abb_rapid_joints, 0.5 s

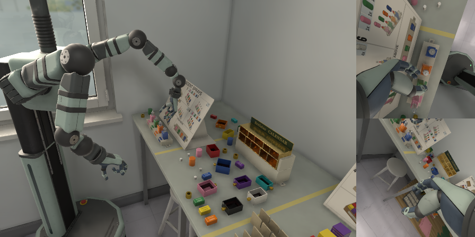R joints 120 9 -30 128 -58 18 -76, 384 -239 100, 0 -1 -100, 74 68 -1, 48, tips 13 9 105, 20 69 105, 6 70 105, -8 33 55. L joints 115 7 -7 75 -13 -55 6, 478 248 130, -79 -15 -59, -60 -1 80, 29, tips 13 -18 105, 20 -60 106, 5 -60 105, -8 -34 55. Torso joints 811. Base. Camera 710 -904 708, -11 88 -46, 99 14 2
T_ROB_R: MoveAbsJ [119.6,9.4,-30.4,127.9,-57.5,17.6,-76.1], vmax, fine, tool0;
T_ROB_R: g_MoveTo 47.9;
T_ROB_R: Set_thumb [12.9,8.8,104.6];
T_ROB_R: Set_index [20.4,69.0,105.4];
T_ROB_R: Set_middle [5.8,69.7,105.5];
T_ROB_R: Set_ring [-8.4,33.5,55.1];
T_ROB_L: MoveAbsJ [115.0,7.3,-7.3,75.3,-12.9,-55.4,6.2], vmax, fine, tool0;
T_ROB_L: g_MoveTo 28.9;
T_ROB_L: Set_thumb [13.1,-18.4,104.8];
T_ROB_L: Set_index [19.8,-60.2,105.5];
T_ROB_L: Set_middle [5.0,-59.6,105.4];
T_ROB_L: Set_ring [-8.2,-33.7,55.4];
Set_torso [811.0];
Set_base [0.0,0.0,0.0];

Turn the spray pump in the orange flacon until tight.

T_ROB_R: g_MoveTo 48.4;
T_ROB_R: Set_thumb [13.0,8.9,104.6];
T_ROB_R: Set_index [20.3,68.4,105.4];
T_ROB_R: Set_middle [5.8,69.8,105.5];
T_ROB_R: Set_ring [-8.4,33.6,54.9];
T_ROB_L: MoveAbsJ [114.6,5.6,-0.6,74.3,5.2,-59.1,37.5], vmax, fine, tool0;
T_ROB_L: g_MoveTo 29.5;
T_ROB_L: Set_thumb [12.8,-17.6,104.4];
T_ROB_L: Set_index [20.2,-60.5,105.3];
T_ROB_L: Set_middle [4.9,-59.5,105.3];
T_ROB_L: Set_ring [-8.2,-33.8,55.0];
Set_base [0.1,0.0,0.0];
